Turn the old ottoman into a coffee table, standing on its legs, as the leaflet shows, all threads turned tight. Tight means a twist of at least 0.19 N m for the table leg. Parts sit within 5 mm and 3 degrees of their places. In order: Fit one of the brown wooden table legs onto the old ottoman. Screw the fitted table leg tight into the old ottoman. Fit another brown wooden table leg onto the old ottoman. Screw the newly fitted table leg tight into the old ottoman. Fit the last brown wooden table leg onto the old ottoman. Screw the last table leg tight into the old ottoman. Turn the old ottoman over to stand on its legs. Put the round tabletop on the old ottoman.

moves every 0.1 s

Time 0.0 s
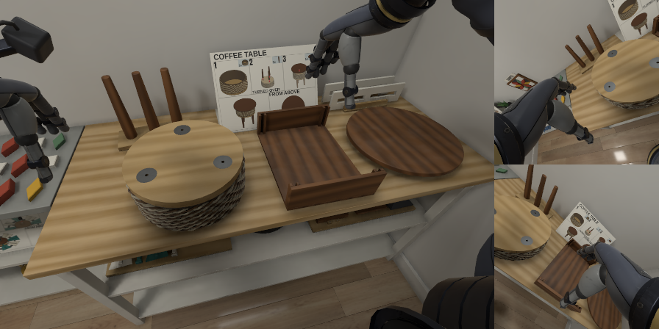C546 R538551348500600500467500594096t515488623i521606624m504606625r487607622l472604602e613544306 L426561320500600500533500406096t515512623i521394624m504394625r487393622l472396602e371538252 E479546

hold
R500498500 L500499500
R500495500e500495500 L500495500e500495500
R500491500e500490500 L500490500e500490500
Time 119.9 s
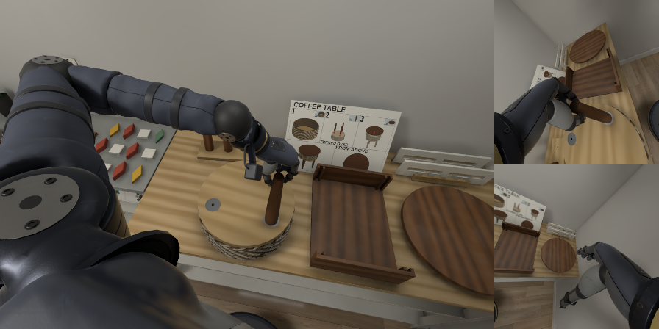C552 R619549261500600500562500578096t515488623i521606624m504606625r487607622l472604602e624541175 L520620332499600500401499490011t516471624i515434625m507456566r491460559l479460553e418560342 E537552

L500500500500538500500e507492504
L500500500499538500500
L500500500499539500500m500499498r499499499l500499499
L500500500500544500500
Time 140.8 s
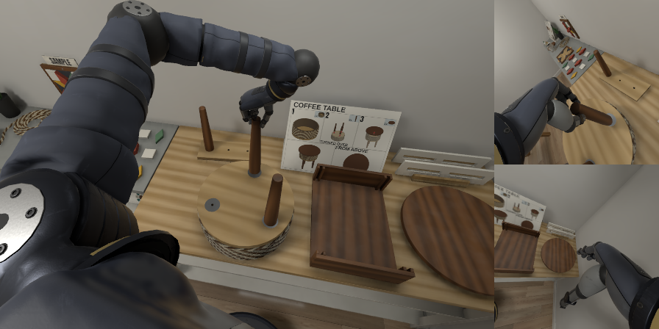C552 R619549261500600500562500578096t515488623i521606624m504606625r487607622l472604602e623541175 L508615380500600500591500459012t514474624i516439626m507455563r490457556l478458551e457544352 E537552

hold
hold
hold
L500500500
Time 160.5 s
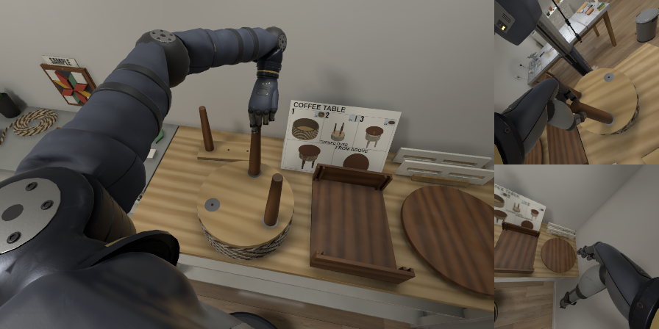C552 R619549261500600500562500578096t515488623i521606624m504606625r487607622l472604602e623541175 L509619380501600499525500597010t517471624i515435625m506455563r490457556l478458551e463555353 E537552

hold
hold
hold
L500500500501498500500t499480493i504522492
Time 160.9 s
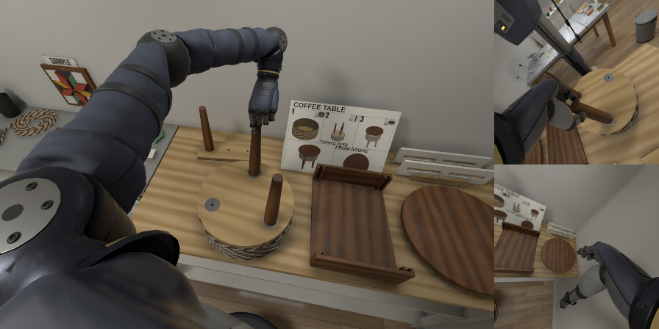C552 R619549261500600500562500578096t515488623i521606624m504606625r487607622l472604602e623541175 L509619380500600500525500597010t517471624i515435625m506455563r490457556l478458551e464555353 E537552

L500500500501495500500t500496499i501504499
L500500500500492500500t500501500i500499500
L500500500500486500500t500502500i499498500
L500500500500471500500t501503500i500497500e480499501
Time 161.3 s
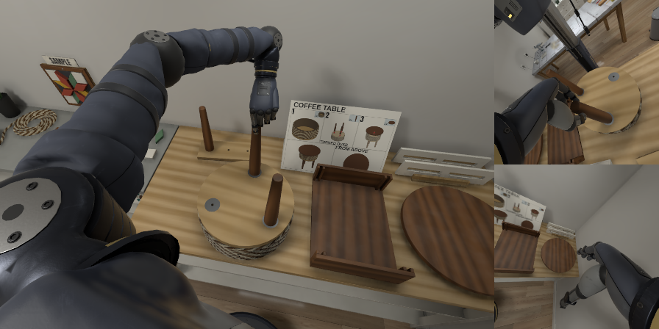C552 R619549261500600500562500578096t515488623i521606624m504606625r487607622l472604602e623541174 L509619380500600500508500600014t517473624i515432626m506455563r490457556l478458551e461555353 E537552

L499500500500457500500t500505500i500496500m500500502r500501501l500501501
L499500500500450499500t499504500m500501506r500501502l500500503
L498499500500449499500i500499500m500502507r500502506l500501504e449497493
L499499500500448499500m500501507r500501504l501502506
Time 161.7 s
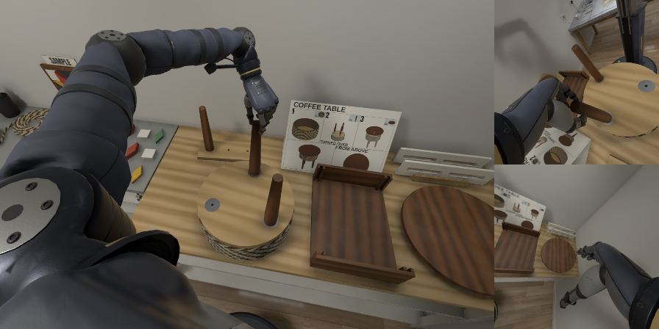C552 R619549261500600500562500578096t515488623i521606624m504606625r487607622l472604602e624541174 L509620380499600501439499579019t516477624i515429626m507457569r490459560l478459554e444554352 E537552

L500499499500448499500t499500500m500500503
L500499499500449499500m500500502r500502503l501500502e453494483
L500499499500450499500m500500502r500502503l500500502
L501500499500455499500r500501503e470489485
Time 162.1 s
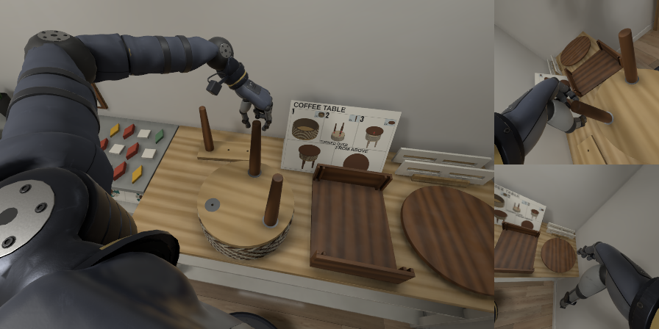C552 R619549261500600500562500578096t515488623i521606624m504606625r487607622l472604602e623541174 L509619380499600500403499525019t515477624i515429626m507457572r490461563l478460558e424552346 E537552

L500500499500461499500m500500502r500500502
L500500500501465500500m500499502
L500500500500467500500r500499501l501501501e491489494
L501499499500469499500r500499501
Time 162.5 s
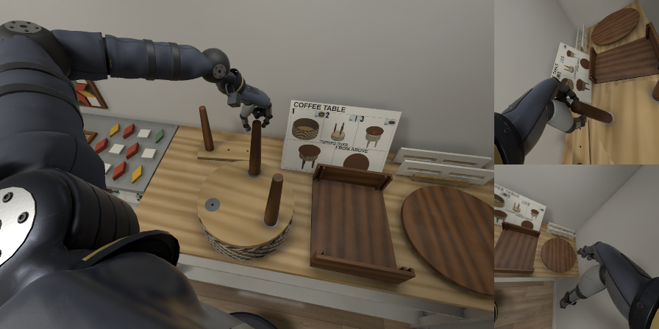C552 R619549261500600500562500578096t515488623i521606624m504606625r487607622l472604602e623541175 L509619380499600500406499466019t515477624i515429626m507456574r490460565l479461560e418547342 E537552

L501499499500470499500
L500500499500469500500e503493501
L500500500500467501500
L501500501500466500500
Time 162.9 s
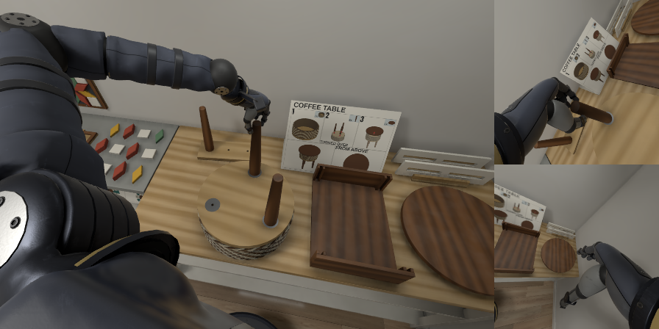C552 R619549261500600500562500578096t515488623i521606624m504606625r487607622l472604602e623541175 L509620380499600499431499428019t515477624i515429626m507456574r490460566l479461560e418544342 E537552

L501500501500460500500
L500500501500453500500
L500500501501450500500e537497516
L501500500501449500500
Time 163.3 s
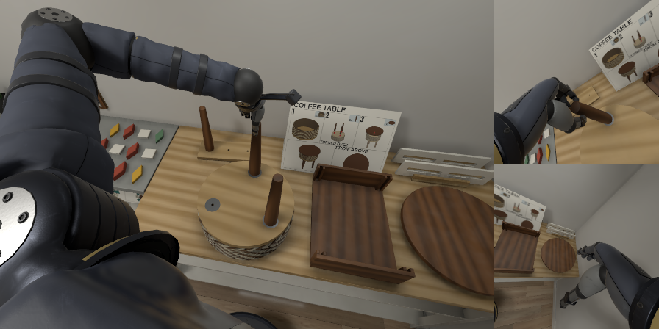C552 R619549261500600500562500578096t515488623i521606624m504606625r487607622l472604602e623541174 L509620380501600500492500400019t515477624i515429626m507456574r490460566l479461560e428544347 E537552

L501500500500448501500e547495515
L500500499499448501500
L500500500499449501500
L500500500499449501500e543506507
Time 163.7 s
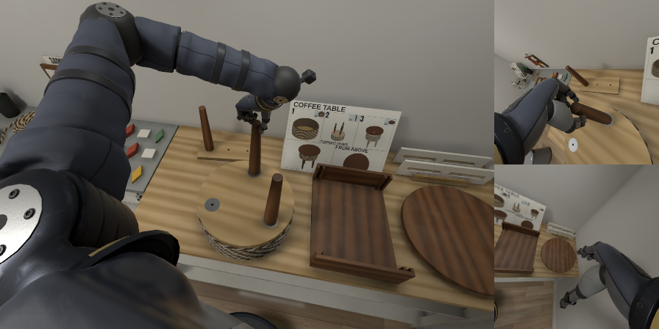C552 R619549261500600500562500578096t515488623i521606624m504606625r487607622l472604602e623541175 L509619380501600500563500423019t515477624i515429626m507456574r490460566l479461560e446544352 E537552

L500500499499454501500
L500500499499463501500
L500501499500477500500
L500500499500491500500
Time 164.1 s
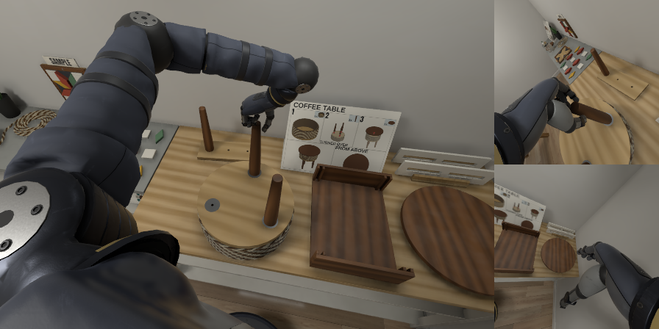C552 R619550261500600500562500578096t515488623i521606624m504606625r487607622l472604602e623541174 L509620380500600500591500458019t515477624i515429626m507456574r490460566l479461560e458548353 E537552

hold
hold
L499500500500501500500t500499500i500503499
L499500501500502500500t500491500i501511500
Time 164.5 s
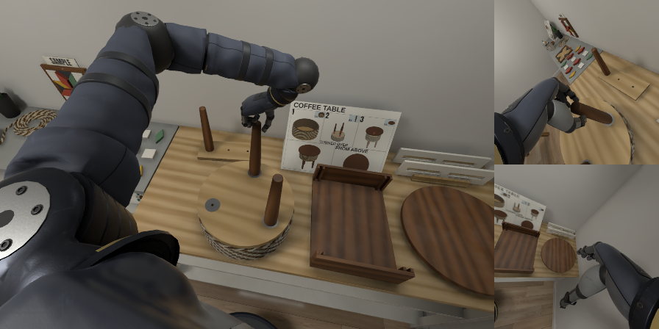C552 R619550261500600500562500578096t515488623i521606624m504606625r487607622l472604602e623541174 L509620380500600500591500458018t515477624i515431625m507456574r490460566l479461560e458548353 E537552

L500500501500504500500t500489500i501512500
L500500500500506500500t500494500i500505500
L500501499499508500500t501489497i502511496m500500498r500500499l500499498
L499501500499512500500t502477491i504523489m500500497r500500497l500500497e493494499
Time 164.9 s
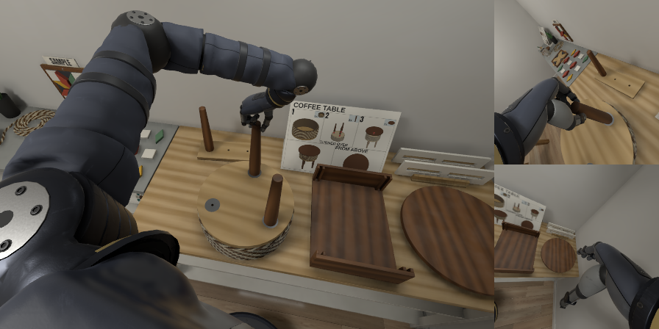C552 R619549261500600500562500578096t515488623i521606624m504606625r487607622l472604602e623541174 L509620380500600499586500449011t516472625i516435626m507456573r490460565l479461559e457547353 E537552

L499501500500527500500t503468486i506532484l501500497
L500500500500542500500t502468486m500500497r500500497l501500497
L500499500500550500500t502466486i506532485m500500497r500500497e463494495
L499499500500551499500m500500497l500500498
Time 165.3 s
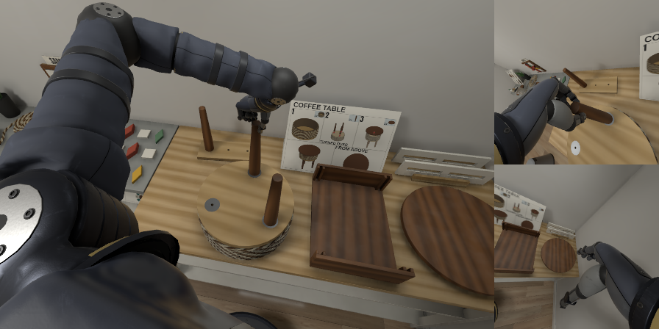C552 R619550261500600500562500578096t515488623i521606624m504606625r487607622l472604602e623542175 L509620380499600499540500409010t517472624i515436625m507456570r491460561l479461556e446545352 E537552

L499500500500551499500m500500497r500500497l500500498e455498489
L499500499501551500500
L499500500501551500500m500500497r499500497l500499498
L499500500500550499500e461502483
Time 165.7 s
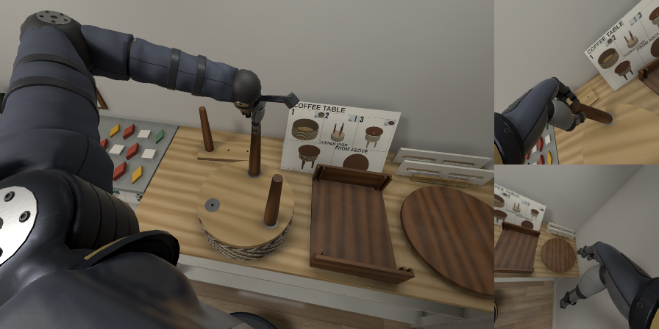C552 R619550261500600500562500578096t515488623i521606624m504606625r487607622l472604602e623541174 L509620380499600500466500406010t517471624i515436625m507456566r490460558l479460553e427545347 E537552

L498500500500545499500t501467486m500500497r500499498l500499498
L498500500500540499500
L498500501499537500500m500499498l500499499
L498500501499533500500r499499499l500499499
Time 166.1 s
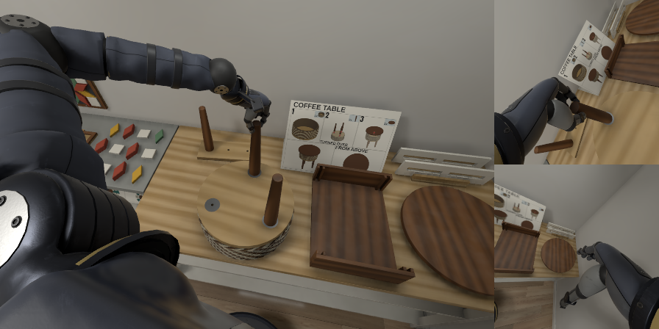C552 R619549261500600500562500578096t515488623i521606624m504606625r487607622l472604602e623541174 L509620380499600500419499441010t517471624i515436625m507455564r491459557l478459552e417545342 E537552

L498500501500530499500
L498500502500530499500e498511500
L499500502499531500500r500498499e501516502
L498500502499533500500
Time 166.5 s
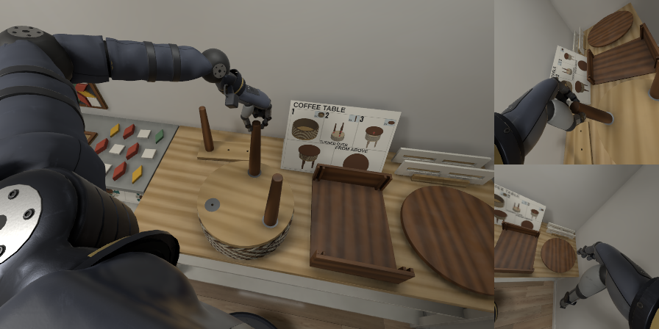C552 R619549261500600500562500578096t515488623i521606624m504606625r487607622l472604602e623541175 L509620380499600501401499483010t517471624i515436625m507455563r490458556l478459551e417549343 E537552

L499500502499535500500
L499500502499539500500
L499500502499545500500
L499500502499549500500
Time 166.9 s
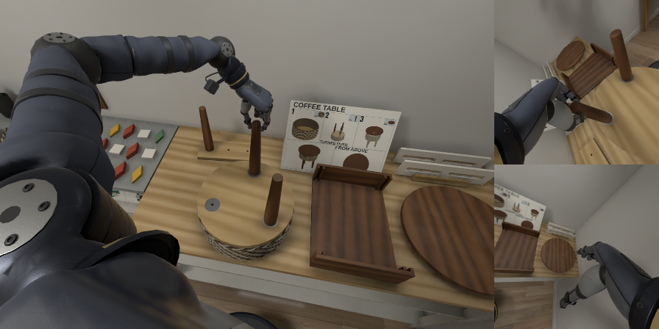C552 R619549261500600500562500578096t515488623i521606624m504606625r487607622l472604602e623541175 L509620380499600501410499543010t517471624i515436625m507455563r490457556l478459551e425553347 E537552

L500500502499550500500e546505517
L500500502499551500500
L500500502499551500500
L500500501499551501500t500468486e552503508
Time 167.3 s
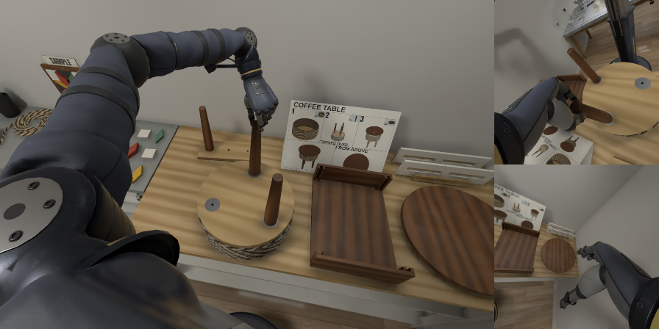C552 R619549261500600500562500578096t515488623i521606624m504606625r487607622l472604602e623541175 L509620380501600501464500593010t516471624i515436625m507455563r490457556l478459551e445555352 E537552

L500500501500551501500
L501499501500545501500
L501499501499535501500e531497500
L501499501499521501500
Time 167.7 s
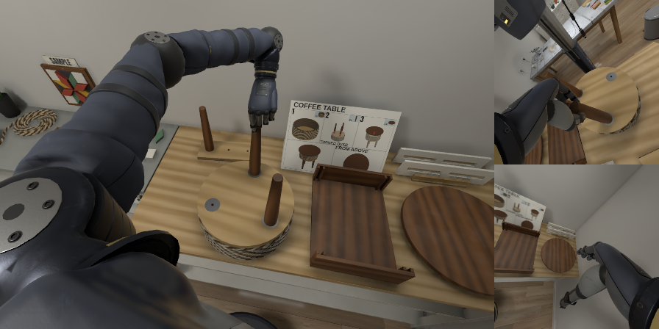C552 R619549261500600500562500578096t515488623i521606624m504606625r487607622l472604602e623541175 L509620380501600500522500597010t515471624i515436625m507455563r490457556l478459551e461555353 E537552

hold
L501499500500502501500
hold
Lt501472489i506530487
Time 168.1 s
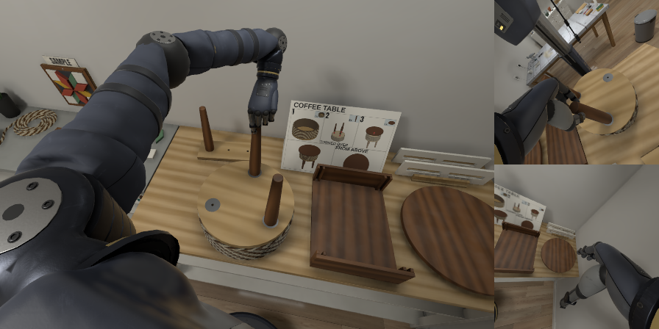C552 R619549261500600500562500578096t515488623i521606624m504606625r487607622l472604602e623541175 L509620380500600500526500596010t515471624i515436625m507455563r490457556l478459551e464555353 E537552

L501499500500498500500t500488497i502513496
L501499500500496500500t500501500i500499500
L501500500500492500500t500502500i500498500
L501500500500487500500t500503500i500498500
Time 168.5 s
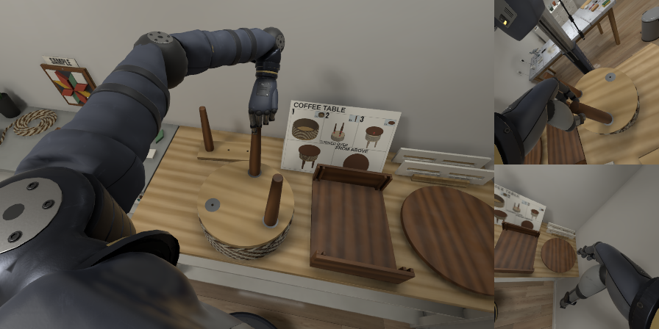C552 R619549261500600500562500578096t515488623i521606624m504606625r487607622l472604602e623541174 L509620380500600500518500598014t515473624i515432625m507455563r490457556l478459551e462555353 E537552

L501500500500474500500t500504500i500497500
L500500500500459500500e467499499
L498500500500451500500
L498499500500448499500t500502500m500501504r500501502l500501502
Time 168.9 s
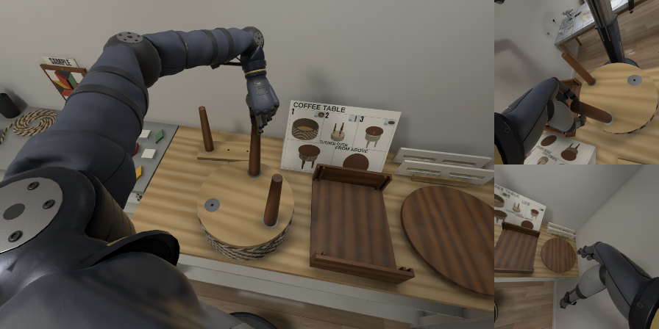C552 R619550261500600500562500578096t515488623i521606624m504606625r487607622l472604602e623541174 L509620380499600501459499591018t515476624i515430625m507455563r490457556l478459551e450555352 E537552

L498499499500448499500t500501500m500500506r500502506l501502505e448496491
L499499499500449499500m499500506r500501505l500501504
L501499499500449499500m499500506r500501503
L501499499500448499500m500501504r500500502l500500502
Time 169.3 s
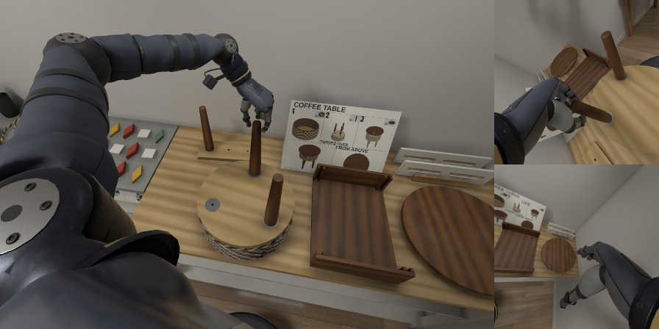C552 R619549261500600500562500578096t515488623i521606624m504606625r487607622l472604602e624541174 L509620380499600500412499547019t515477624i515430626m506456570r490459561l478460555e429553348 E537552

Re500500499 L500499499500453499500m500501503r500500503e466490485
L500500500500460499500m500500502
L500500500501464499500r500500502l500500502e485488491
L500500499500467500500r500500502
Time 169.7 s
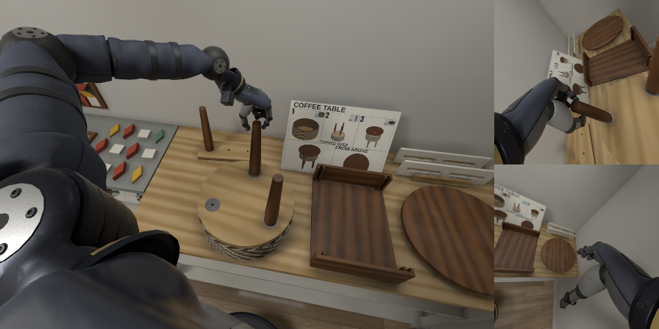C552 R619549261500600500562500578096t515488623i521606624m504606625r487607622l472604602e624541174 L509620380499600500402499480019t515477624i515429626m506456573r490459564l478460558e418549343 E537552

L501499499500468500500m500500501
L501500499500469500500r500501501l501500501e497493498
L500500500500468500500r500501501
L500500500500467500500
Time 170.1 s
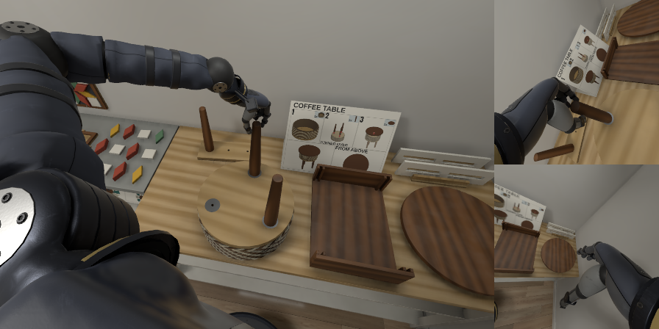C552 R619550261500600500562500578096t515488623i521606624m504606625r487607622l472604602e623541174 L509620380499600500418499443019t515477624i515429626m506456574r490460565l479460559e417547342 E537552

L500500501501466500500l500501501
L500499501501461500500e517497509
L501500501500454500500
L501500501500450500500
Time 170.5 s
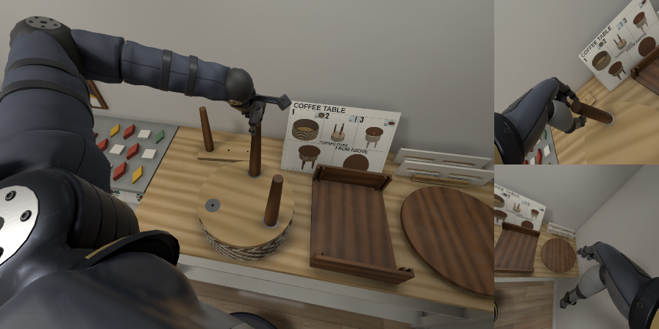C552 R619550261500600500562500578096t515488623i521606624m504606625r487607622l472604602e624541174 L509620380500600499472500404019t515477624i515429626m506456574r490460566l478461560e423547345 E537552

L501500500500449500500e544498517
L501500500500448501500
L500500500500448501500e548499513
L499501500500449501500
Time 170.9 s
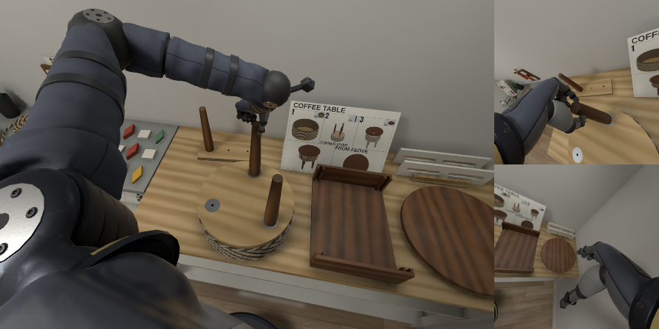C552 R619550261500600500562500578096t515488623i521606624m504606625r487607622l472604602e623541174 L509620380501600500537500407019t515477624i515429626m506456574r490460566l478461560e441546351 E537552

L500500500499449501500
L500500499499454501500e535504504
L500500499499462501500
L500499499499475501500
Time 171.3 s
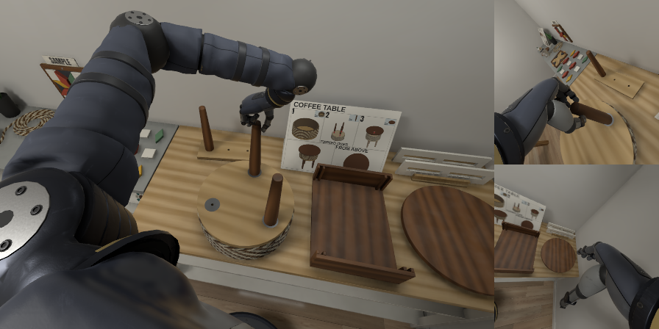C552 R619549261500600500562500578096t515488623i521606624m504606625r487607622l472604602e623541175 L509619380500600500589500454019t515477624i515430626m506456574r490460566l478461560e456547353 E537552

L500500499499489500500
hold
hold
Li500501500
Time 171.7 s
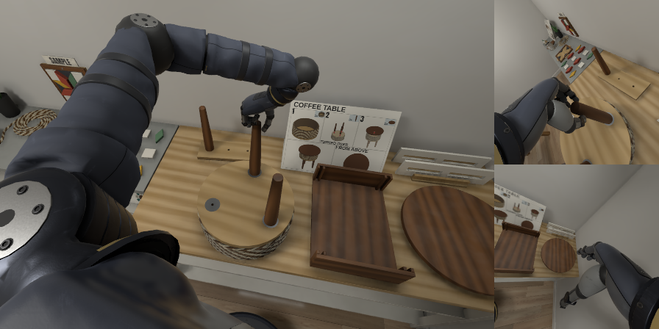C552 R619549261500600500562500578096t515488623i521606624m504606625r487607622l472604602e624541175 L509619380500600499591500459019t515477624i515430626m506456574r490460566l478461560e458548353 E537552

L500500500501501500500t500492500i500510500
L500500500501502500500t501489500i501512500
L500499500500504500500t500489501i500506500
L500499500500506500500t501495499i501508498
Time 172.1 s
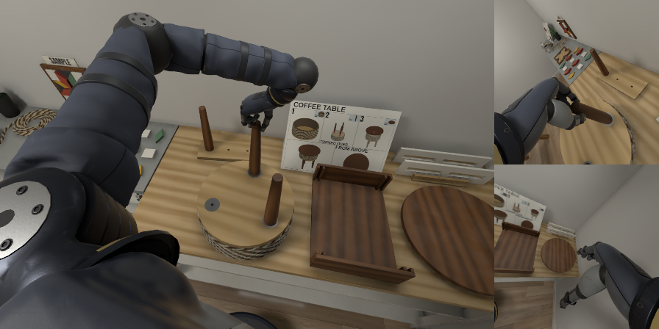C552 R619549261500600500562500578096t515488623i521606624m504606625r487607622l472604602e623541175 L509619380500600500590500456012t515473625i515434627m506456574r490460566l478461560e457548353 E537552

L499500500500508500500t502483494i504521492m500500497r500500498l501499498
L499501500500512500500t503471487i506533485r500500497
L500500500500527500500t502468486i506533484m500500497l501499497
L500500500500543500500t502467486i505533484m500500497r500500497e471492497
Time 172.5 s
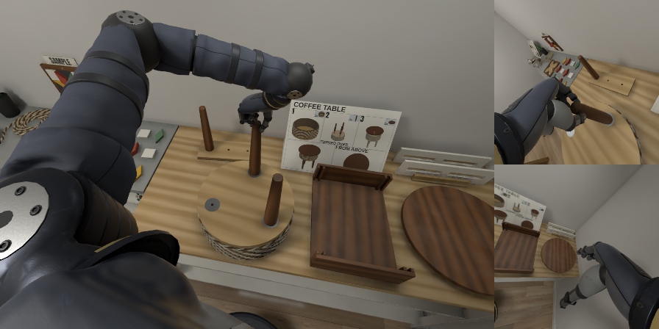C552 R619549261500600500562500578096t515488623i521606624m504606625r487607622l472604602e623541174 L509620380500600500571500430010t516472624i516437626m506456571r490460563l479460557e453547352 E537552

L500500500500550499500t501474491i504526489m500500497r500500497l500500498
L499500500500551499500t500483494i502518493m500500497l500500498
L499500499500551500500t500482494i503519493m500500497r500500497l500500498e454498488
L499500500500551500500t501478492i504522491m500500497l500499498
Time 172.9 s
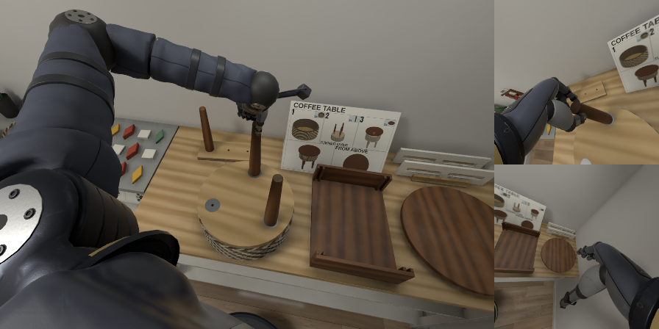C552 R619550261500600500562500578096t515488623i521606624m504606625r487607622l472604602e623541174 L509620380500600500513500401011t516473624i515436625m507456568r490460560l479460555e436546350 E537552

L500500499500551499500t501475491i505525490m500500497r500499497l500499498
L499499499500550499500t501471489i505528487m500500497l500499498e462501483
L499499499500545499500t502468487i504531485m500500497r500499498l500499498
L500500500500540500500t505468487i499532484m500499498l500499498
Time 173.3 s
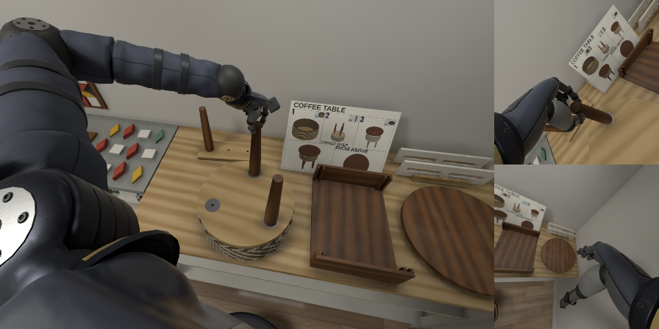C552 R619549261500600500562500578096t515488623i521606624m504606625r487607622l472604602e623541174 L509620380500600500438500422010t514471624i517437625m507456563r490459557l478459552e420546343 E537552

L499500500499537500500r499499499
L497499501499533499500
L497500501500530499500
L498500502500530500500r500498499
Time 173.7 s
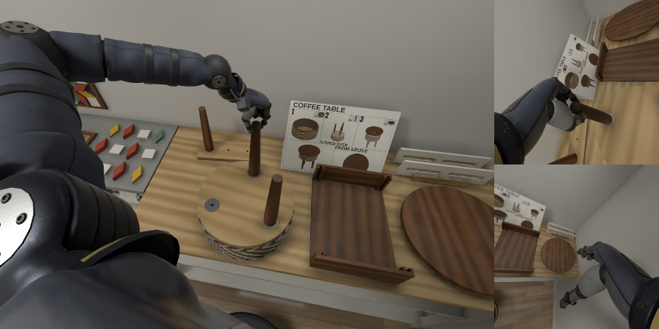C552 R619550261500600500562500578096t515488623i521606624m504606625r487607622l472604602e623541174 L509620380500600500408500460010t517472624i515437625m507455563r490458557l478458551e416547342 E537552

L498500501499531500500e503512503
L498500501499533500500
L498500501499535500500
L498500501499540500500
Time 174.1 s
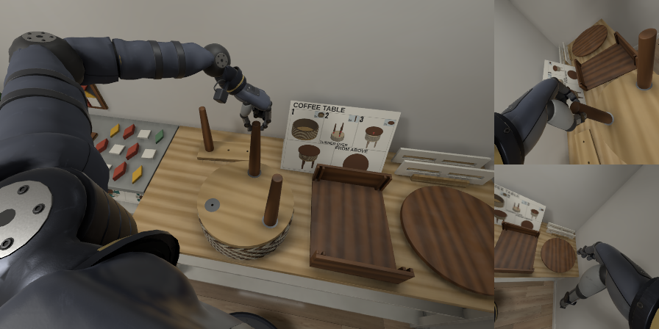C552 R619550261500600500562500578096t515488623i521606624m504606625r487607622l472604602e623541175 L509620380499600500400499510010t518471624i515436625m507455563r490457556l478458551e420551344 E537552

L498500502499547500500e531507515
L499499502499551500500t499468486
L499499502499551500500
L499500502499551500500e550504514
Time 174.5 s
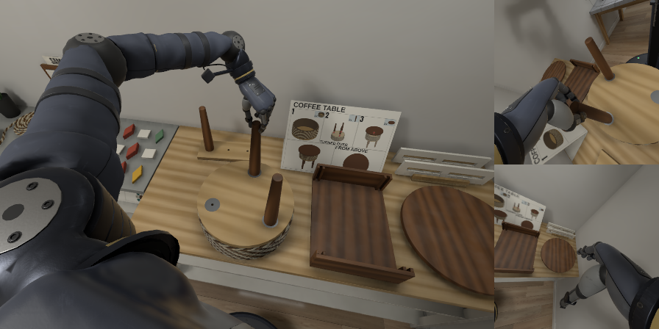C552 R619549261500600500562500578096t515488623i521606624m504606625r487607622l472604602e623541175 L509620380500600501433500574010t518470624i515436625m507455563r490457556l478458551e435554350 E537552

L500500501499551500500
L500499501499551501500t499470487
L500499501499551501500e551500505
L501499501500544501500
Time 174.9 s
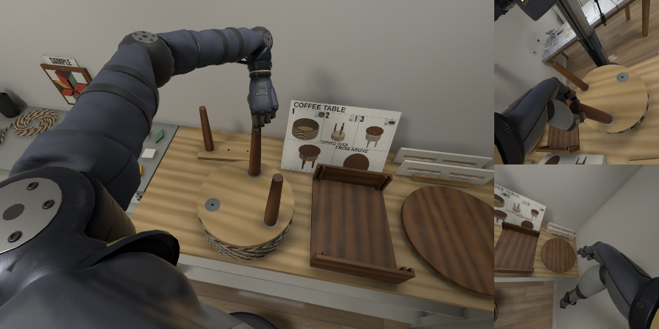C552 R619549261500600500562500578096t515488623i521606624m504606625r487607622l472604602e623541175 L509620380501600500501500600010t516471624i515436625m507455563r490457556l478458551e456555353 E537552

L501499501500534501500
L501499500500520501500
L501499500500508501500
hold
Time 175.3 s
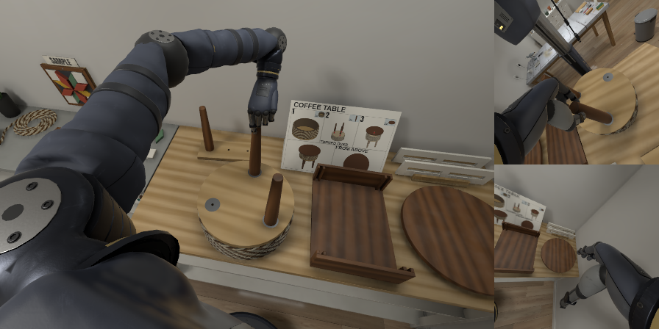C552 R619549261500600500562500578096t515488623i521606624m504606625r487607622l472604602e623541175 L509620380500600500526500597010t516471624i515436625m507455563r490457556l478458551e463555353 E537552

hold
L501499500500498501500t500475491i505528488
L501499500500495501500t500490497i502511497
L501499500499491500500t500501500i499499500
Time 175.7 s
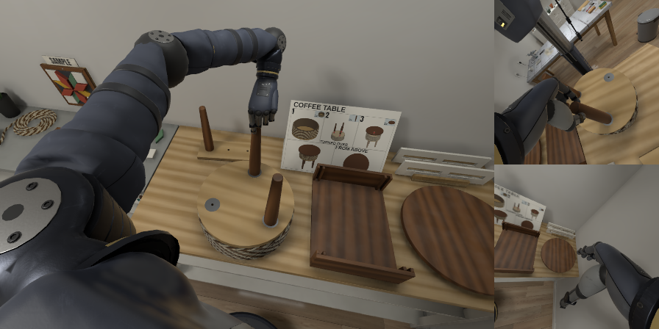C552 R619549261500600500562500578096t515488623i521606624m504606625r487607622l472604602e623541175 L508620380500600500522500598011t515471624i516435626m507455563r490457556l478458551e463555353 E537552

L501499500499485500500t501502500i499498500
L501500500500469500500t501503500i499497500e479497500
L500500500500454500500t501504500i500497500
L499499500500447500500t500504500i500497499m500501505r500500503l500500502
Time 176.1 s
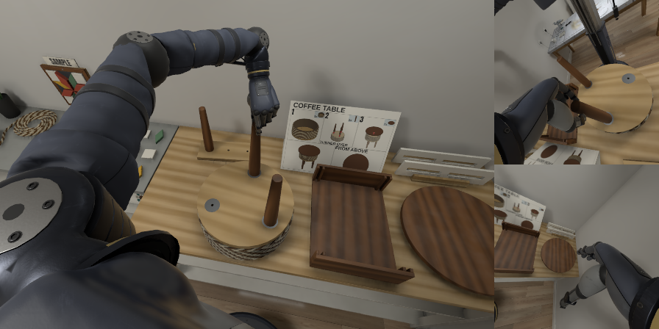C552 R619550261500600500562500578096t515488623i521606624m504606625r487607622l472604602e623541174 L509620380499600500480500598016t516474624i515431626m507455563r490457556l478458551e454555353 E537552

L498500499500445500500m500502507r500502506l501502505
L498500499500444499500i500499500m500502508r500504505l500502503e443495488
L499499500500445499500m500500506r500502505l501502505
L500499499500446499500m500499504r500499503l500501504
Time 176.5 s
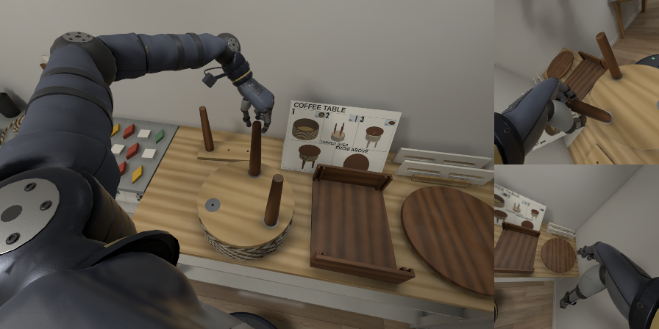C552 R619549261500600500562500578096t515488623i521606624m504606625r487607622l472604602e624541174 L509620381499600500410499545019t516477624i515429626m507457572r490460562l478461556e432553349 E537552

Re500500501 L501499499500448499500t499500501m500500502r500499503l501501504e460489483
L501499498500455499500m500500502r500500502
L500499499500463499500
L500501499500467499500r500501501e489490493
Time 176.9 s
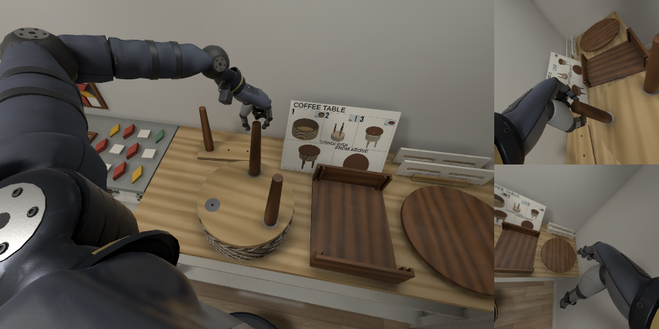C552 R619549261500600500562500578096t515488623i521606624m504606625r487607622l472604602e623541175 L509620380499600500401499489019t515477625i515429626m507457574r490459565l479461559e419550343 E537552

L500501500500468500500
L501499499500469500500
L500499499500469500500
L500500500500469500500e502495501
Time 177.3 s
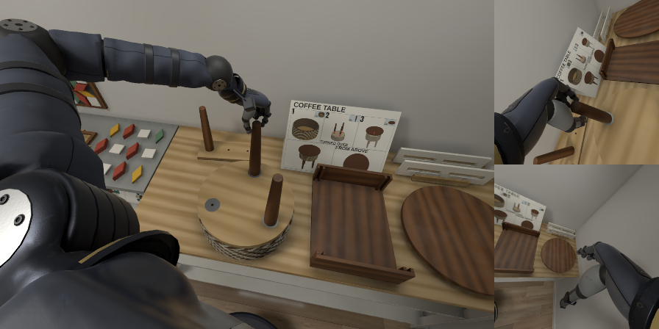C552 R619549261500600500562500578096t515488623i521606624m504606625r487607622l472604602e623541175 L509620380500600499419499441019t515477625i515429626m507457574r490460566l479461559e416546342 E537552

L500500500500465500500
L501499501501461500500
L501500501501458500500
L501500501500452500500e531495515
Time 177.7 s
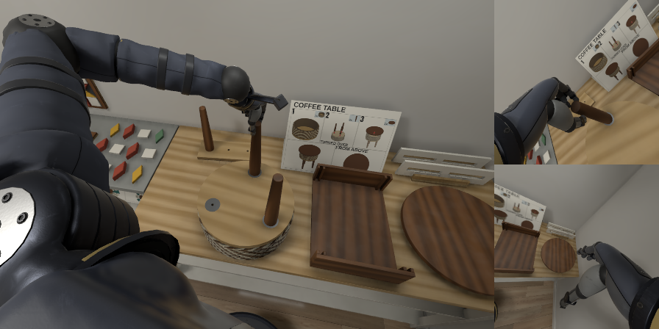C552 R619549261500600500562500578096t515488623i521606624m504606625r487607622l472604602e624541175 L509620380501600500465500406019t515477625i515429626m507457574r490460566l479461559e422546344 E537552

L500500501500447500500
L501500501500445501500
L501501500500445501500e552499515
L500500499500445501500
